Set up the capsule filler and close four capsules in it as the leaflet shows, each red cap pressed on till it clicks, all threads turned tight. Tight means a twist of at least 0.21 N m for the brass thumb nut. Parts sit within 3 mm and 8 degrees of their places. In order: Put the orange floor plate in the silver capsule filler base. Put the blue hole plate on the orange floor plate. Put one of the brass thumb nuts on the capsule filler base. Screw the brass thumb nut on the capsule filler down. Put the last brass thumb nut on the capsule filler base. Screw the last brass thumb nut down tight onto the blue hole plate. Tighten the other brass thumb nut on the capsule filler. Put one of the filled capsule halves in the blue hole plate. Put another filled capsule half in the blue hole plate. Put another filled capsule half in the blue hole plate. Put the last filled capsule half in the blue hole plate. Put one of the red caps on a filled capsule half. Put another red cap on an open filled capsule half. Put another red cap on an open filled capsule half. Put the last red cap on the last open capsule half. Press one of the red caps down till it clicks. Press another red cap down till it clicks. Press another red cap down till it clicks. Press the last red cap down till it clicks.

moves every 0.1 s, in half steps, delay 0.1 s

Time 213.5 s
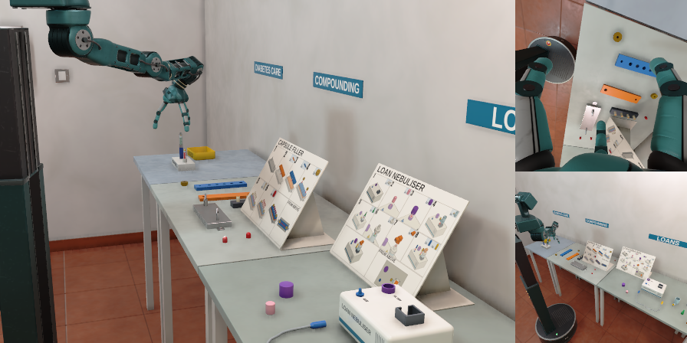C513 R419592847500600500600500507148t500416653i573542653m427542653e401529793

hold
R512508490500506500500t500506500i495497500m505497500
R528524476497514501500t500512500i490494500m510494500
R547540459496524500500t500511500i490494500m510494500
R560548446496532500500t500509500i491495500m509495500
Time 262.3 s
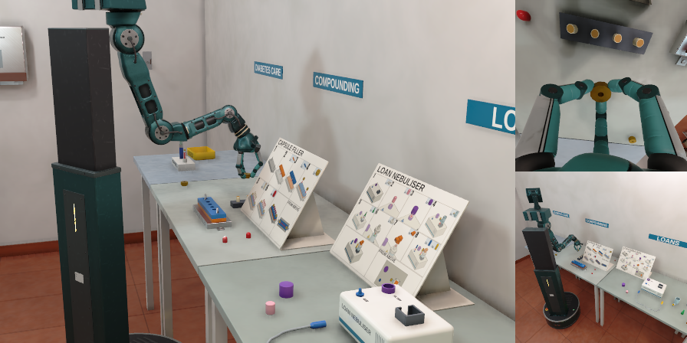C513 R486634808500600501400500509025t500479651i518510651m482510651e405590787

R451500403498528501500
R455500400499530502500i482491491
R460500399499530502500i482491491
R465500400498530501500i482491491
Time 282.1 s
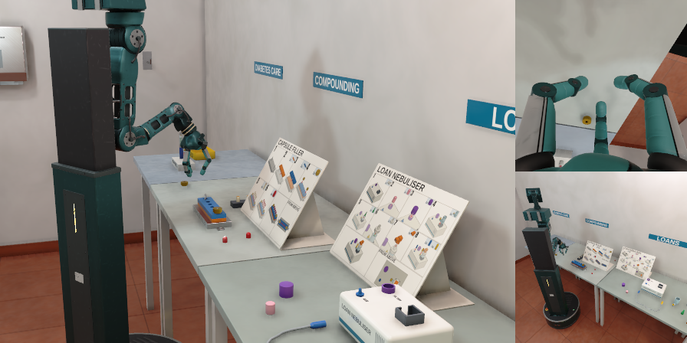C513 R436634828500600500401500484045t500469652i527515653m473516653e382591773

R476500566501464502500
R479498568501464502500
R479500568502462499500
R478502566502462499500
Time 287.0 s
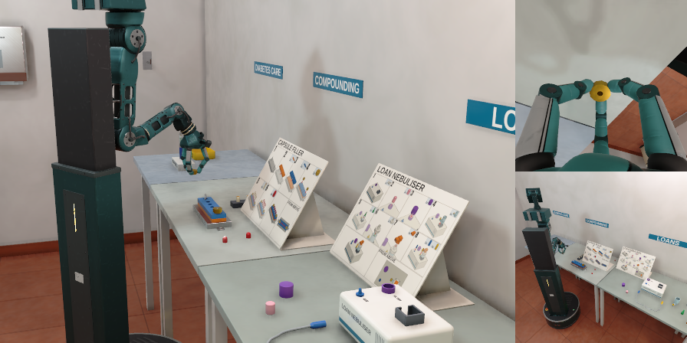C513 R438634823499600501403499477024t500478651i517510651m483510650e377591770

R526500419498538499500
R526500419500538500500
R528500418500536500500i485490491m515490492
R527500416498536499500
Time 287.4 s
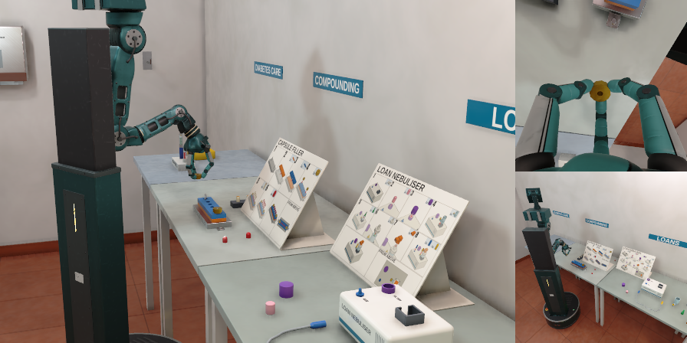C513 R443634806499600501400499505024t500478651i517510651m483510650e371590771

R527500416498538499500i485490491m515490492
R528500418498538501500i485490491m515490492
R527500422498534501500i485490491m515490492
R520508443498526501500i485490491m515490492
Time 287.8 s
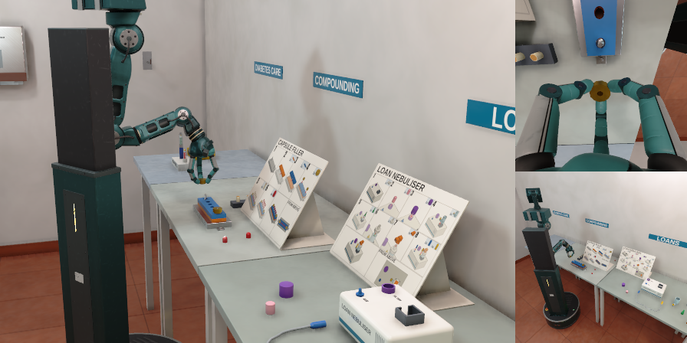C513 R449634788499600501406499533024t500478651i517510651m483510651e371590777

R513514465498516499500i485490491m515490492
R506510484t500514494i485490491m515490492
Ri485490491m515490492
Ri485490491m515490492
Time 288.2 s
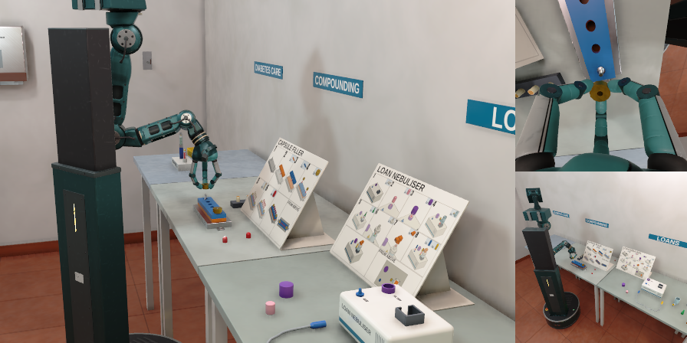C513 R452636781500600500409500542024t500478651i517510651m483510651e371590778

Ri485490492m515489492
R501500498i485489492m515489492
R501508487500502500500i485489492m515489492
R501518479i485489491m515489492
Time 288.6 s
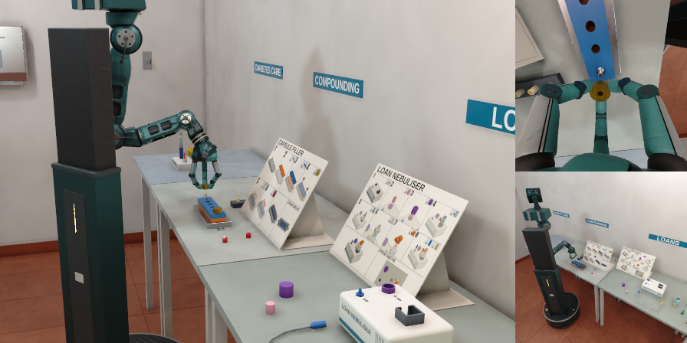C513 R452637780500600500410500543024t500478651i517510651m483510651e371590778

R500518484i485489491m514489492
R500510494i485489491m514489492
R500504500i485489491m514489491
Ri485489491m514489491
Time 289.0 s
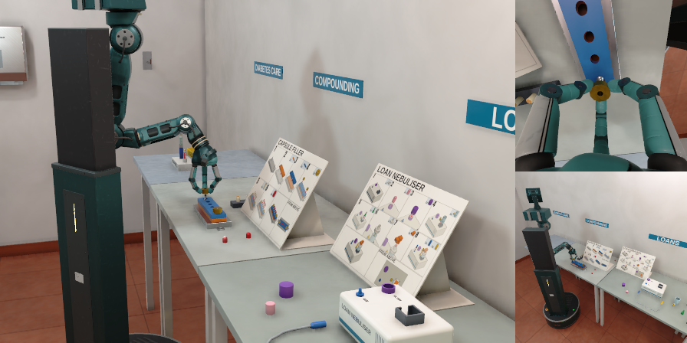C513 R452639778500600500410500543024t500478651i517510651m483510651e371590779

R500502500i485489491m514489492
Ri485489491m514489492
Ri485489491m514489492
Ri485489491m514489492
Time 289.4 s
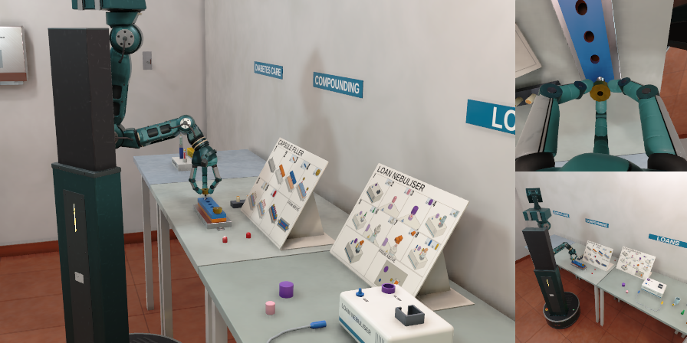C513 R452640778500600500410500543024t500478651i517510651m483510651e370590779

Ri485489491m514489492
R500504500i485489491m514489492
R500508500i485489491m514489492
R500510500i485489491m514489492
R498512501i485489491m514489492
R499512502i485489491m514489492
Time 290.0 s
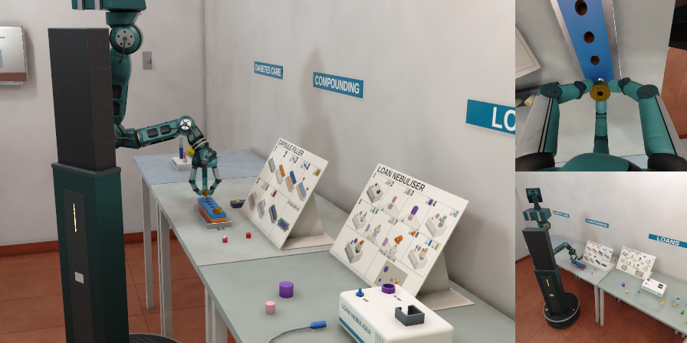C513 R452641778500600500410500543024t500478651i517510651m483510651e370590779

R501512502i486489491m514489491
R501512502i486489491m514489491
Ri486489491m514489491
R499502502i485488491m513489492
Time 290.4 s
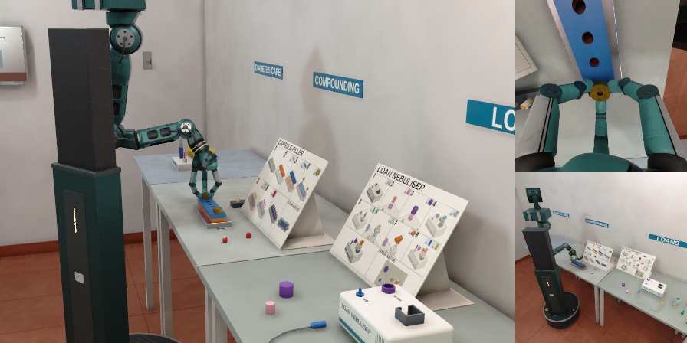C513 R452644778500600500410500543024t500478651i517510651m483510651e370590779

Ri486488491m513489492
Ri486488491m513489492
Ri486488491m513489492
R499502502500512500500i486488491m513489492
R499502502500530500500i486488491m513489492
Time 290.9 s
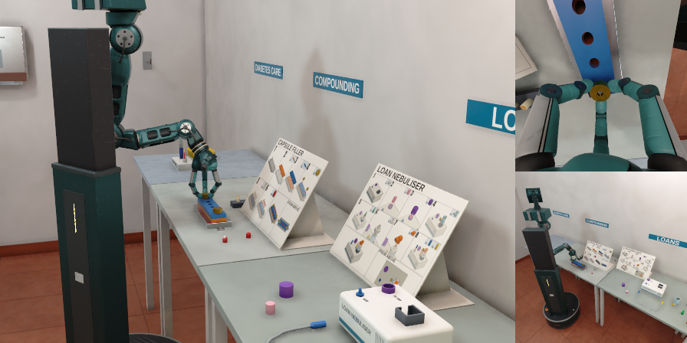C513 R452644778500600500410500544024t500478651i517510651m483510651e370590779

R499502502501550502500i486488491m513489492
R499502502501564502500i486488491m513489492
R499502502501568502500i486488491m513488492
R499502502500564500500i486488491m513488492
